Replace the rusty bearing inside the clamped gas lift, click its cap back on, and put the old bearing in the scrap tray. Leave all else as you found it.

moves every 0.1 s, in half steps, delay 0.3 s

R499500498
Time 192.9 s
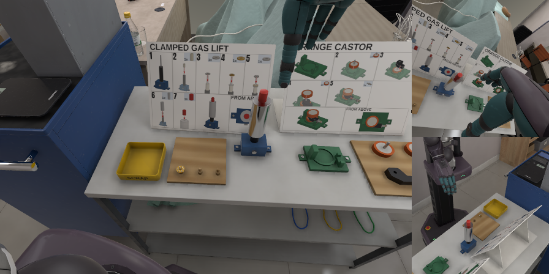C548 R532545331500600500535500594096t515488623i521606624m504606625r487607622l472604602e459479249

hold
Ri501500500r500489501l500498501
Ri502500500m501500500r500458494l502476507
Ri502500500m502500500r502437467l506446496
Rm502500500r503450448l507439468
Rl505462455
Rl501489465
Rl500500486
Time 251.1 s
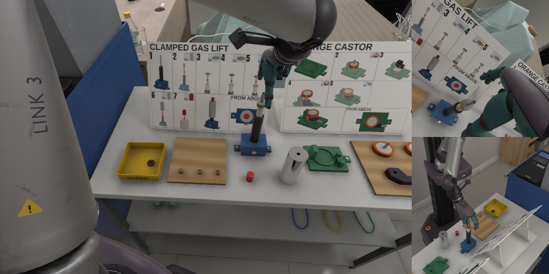C548 R537586367500600500507500600096t515488623i523606624m506606625r490540566l479539560e472493298

R558504417t500515501i500486501m500488500e530498489
R569530406t500513500i500489500m500488500e544506497
R568556404t500505500i500495500m500495500e556514505
R563578413t500504500i500497500m500495500e565524514
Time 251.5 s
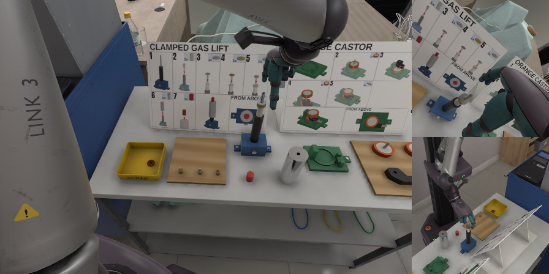C548 R540584363500600500507500600090t515493624i523597625m506600625r490540566l479539560e473492297

R556592422t500505500m500499500e569532521
R545594436t500509500i500498500m500497500r500500498l500500498e566536522
R535586448t500502500i500499500m500499500r500500499l501500500e559538521
R523568467t500498500m500498500r500500501
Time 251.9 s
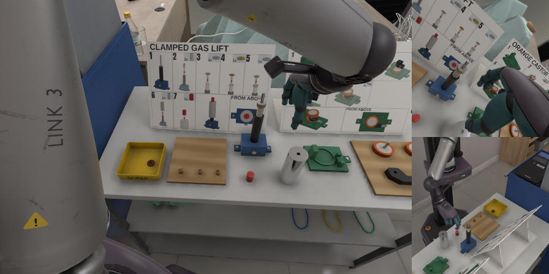C548 R552593346500600500507500600067t515506624i523587626m506589625r490540566l479539560e484495298

R513550479i500501500r500500501l500500501
R504530490
hold
hold
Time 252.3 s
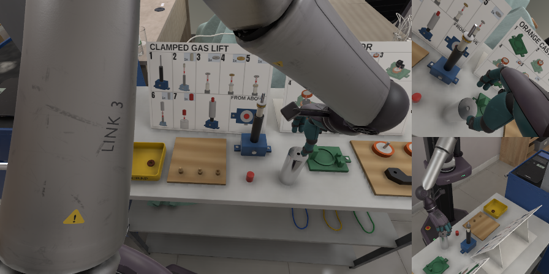C548 R558607338500600500507500600063t515509624i523586626m506587625r490540566l479539559e493500301

hold
hold
R499518498t500504500i500499500m500498500
R499538498t500508500i500497500m500496500r500500497l501500498
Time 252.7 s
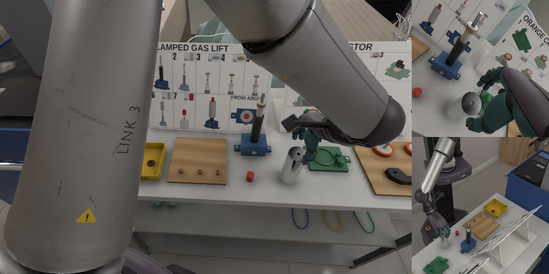C548 R558610338500600500507500600064t515508624i523586626m506587625r490540566l478539560e494501301

R499550498t500503500i500499500m500499500r500500499l501500500
R497548499t500498500r500500501
R499532498
hold
hold
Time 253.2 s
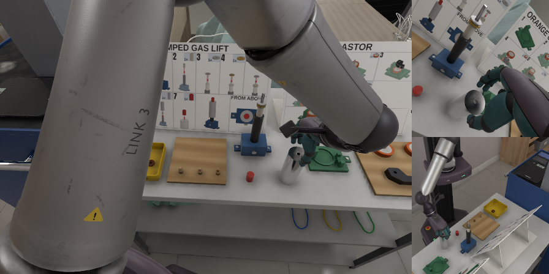C548 R558615338500600500507500600056t515513624i523584626m506584625r490540564l479539558e496503302

hold
hold
Rt500505500i500496500m500495500
hold
